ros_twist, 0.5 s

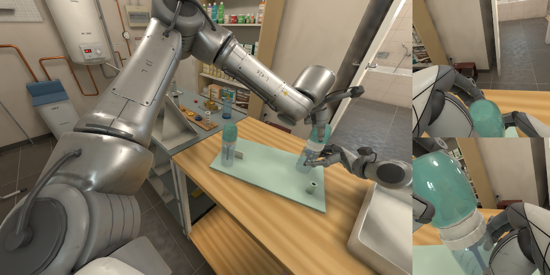R 723 62 79, -13 80 -59, 99 17 1, 47, tips 13 19 134, 25 81 135, 7 83 135, -11 80 131. L 721 65 195, 14 -39 -91, -94 -34 0, 49, tips 13 -17 134, 26 -82 136, 6 -82 136, -11 -47 60. Base. Camera 122 58 500, 61 54 -58, 66 -75 0

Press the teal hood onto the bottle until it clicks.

right_twist: {linear: {x: 0.000, y: -0.001, z: 0.000}, angular: {x: 0.00, y: 0.00, z: 0.00}}
right_gripper: {position: 0.033}
right_thumb: {thumb_x: 0.000, thumb_y: 0.000, thumb_z: 0.000}
right_index: {index_x: 0.000, index_y: 0.000, index_z: 0.000}
right_middle: {middle_x: 0.000, middle_y: 0.000, middle_z: 0.000}
right_ring: {ring_x: -0.001, ring_y: 0.002, ring_z: 0.000}
left_twist: {linear: {x: 0.000, y: 0.000, z: -0.024}, angular: {x: 0.00, y: 0.00, z: 0.00}}
left_gripper: {position: 0.034}
left_thumb: {thumb_x: 0.000, thumb_y: 0.000, thumb_z: 0.000}
left_index: {index_x: 0.000, index_y: 0.000, index_z: 0.000}
left_middle: {middle_x: 0.000, middle_y: 0.000, middle_z: 0.000}
left_ring: {ring_x: 0.000, ring_y: 0.000, ring_z: 0.000}
cmd_vel: {linear: {x: 0.000, y: 0.000}, angular: {z: 0.000}}
